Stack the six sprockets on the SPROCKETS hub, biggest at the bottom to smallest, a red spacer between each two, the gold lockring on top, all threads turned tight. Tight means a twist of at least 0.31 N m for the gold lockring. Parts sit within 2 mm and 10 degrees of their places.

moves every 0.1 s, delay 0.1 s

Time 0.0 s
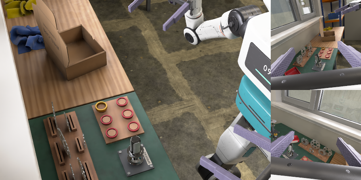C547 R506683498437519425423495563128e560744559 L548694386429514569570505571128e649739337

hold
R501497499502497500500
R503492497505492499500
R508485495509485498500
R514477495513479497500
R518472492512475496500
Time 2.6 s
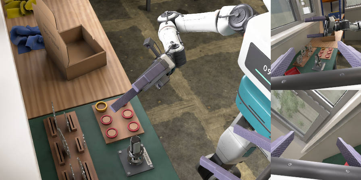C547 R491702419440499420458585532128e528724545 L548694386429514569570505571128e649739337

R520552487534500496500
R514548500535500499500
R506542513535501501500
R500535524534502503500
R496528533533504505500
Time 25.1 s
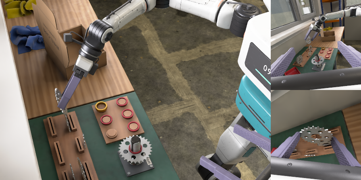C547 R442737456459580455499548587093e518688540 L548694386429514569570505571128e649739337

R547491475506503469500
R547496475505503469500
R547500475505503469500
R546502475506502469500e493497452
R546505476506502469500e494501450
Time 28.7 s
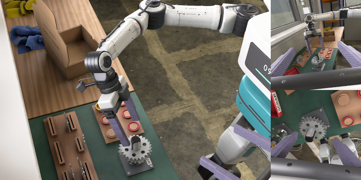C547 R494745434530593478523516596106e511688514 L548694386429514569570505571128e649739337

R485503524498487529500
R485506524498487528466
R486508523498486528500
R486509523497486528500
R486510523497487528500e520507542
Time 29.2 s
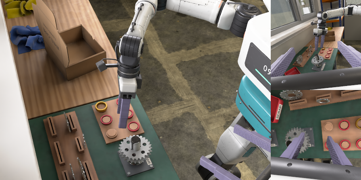C547 R485748448479594474483523596052e519688542 L548694386429514569570505571128e649739337

R486511522498487529500
R486512521498487529500
R485513521497487528500
R484514522497488526500
R485516522498490523500
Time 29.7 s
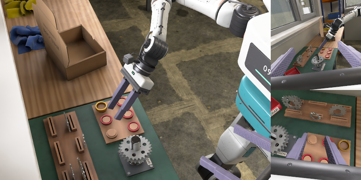C547 R477754459444573461453511588051e530693559 L548694386429514569570505571128e648739337

R488516517499493516500
R491514510500496508500
R495508505
hold
hold
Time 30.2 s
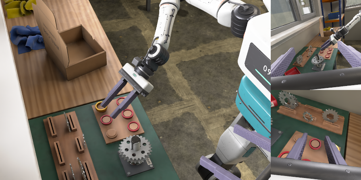C547 R472761467433558452442500581051e538698567 L548694386429514569570505571128e648739337

R499500500
hold
R497505499
R496511498
R496515497
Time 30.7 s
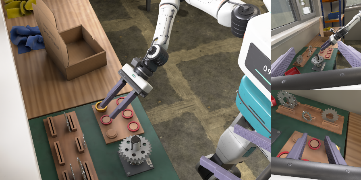C547 R471763467433558453442500581051e537699566 L548694386429514569570505571128e649739337

R495515497
R496514497
R497511498
hold
hold
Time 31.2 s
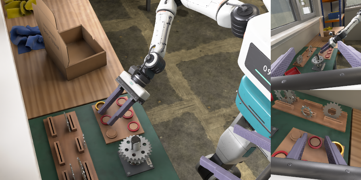C547 R469770466433558453442500582051e535701563 L548694386429514569570505571128e648739337

hold
R500500500500500500487
hold
hold
hold
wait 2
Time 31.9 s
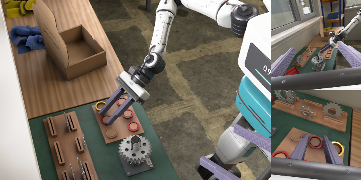C547 R469770466433558453442500582041e535701563 L548694386429514569570505571128e648739337

hold
R500500500500500500496
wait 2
R501488499
R502475497
R506461489
R513453479
R522456468500500500500e484488485
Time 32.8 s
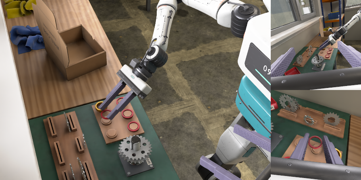C547 R471757462433558453442500582041e535698564 L548694386429514569570505571128e648739337

R527463459e474491471
R530472452e467493460
R532480449e465494448
R532488450
R530494455
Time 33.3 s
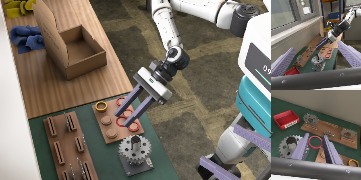C547 R487740438433557453442500582041e521693547 L548694386429514569570505571128e649739337

R522501467
R513506480
R506505491
hold
R500500500
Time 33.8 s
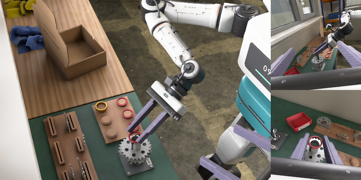C547 R496741425433557453442500582041e513695526 L548694386429514569570505571128e649739337

hold
R499501500
R499505500501500499500
R500510500501500498500
R500513500
R500514500
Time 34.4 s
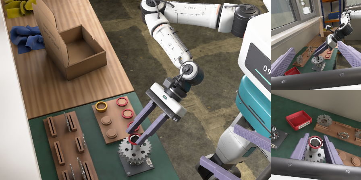C547 R495745425434559453442500582041e513696526 L548694386429514569570505571128e649739337

R500516500
R500519500
R500518500
R500514500501500500511
R501507500
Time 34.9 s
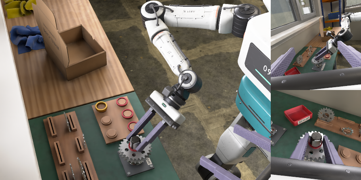C547 R495754425434559453442500582041e513701526 L548694386429514569570505571128e649739337

hold
hold
R500501500
hold
hold
hold
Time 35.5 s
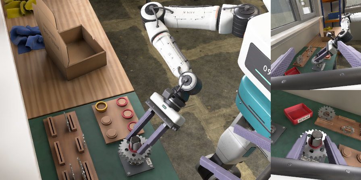C547 R496754425434559454442500582052e513702525 L548694386429514569570505571128e649739337

R496494497500501499500
R490487493500502499540
R481483488502504497540
R472483485503507495540
R463491483504510493534
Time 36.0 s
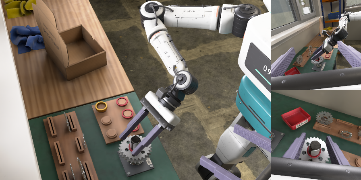C547 R489749421434562458446500584071e512699522 L548694386429514569570505571128e649739337

R458503483504511493500
R459514486503508494500
R464521490501505497500
R475520496500502499500
R486516500
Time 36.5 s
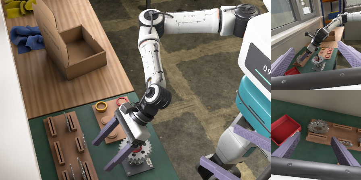C547 R469754414436571471459500591093e511697509 L548694386429514569570505571128e649739337

R495509501
hold
R500501500
hold
hold
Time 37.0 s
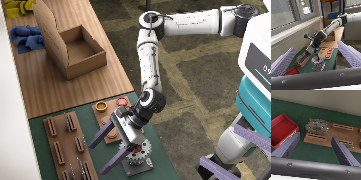C547 R466757414436571471459500591094e511699508 L548694386429514569570505571128e649739337

hold
R493506497
R486512494
R483516492
R482515492e501505488
R485513493e501503489
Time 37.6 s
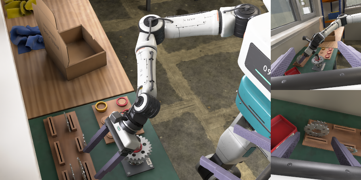C547 R460762412436571471459500591094e511702504 L548694386429514569570505571128e649739337

R488510495
R493506497
hold
hold
R500499500501500500483
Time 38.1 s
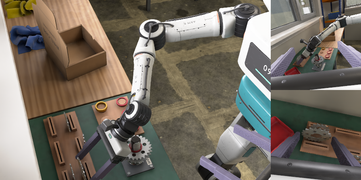C547 R456766410436571471459500591094e512703502 L548694386429514569570505571128e649739337

hold
R500500500
hold
hold
hold
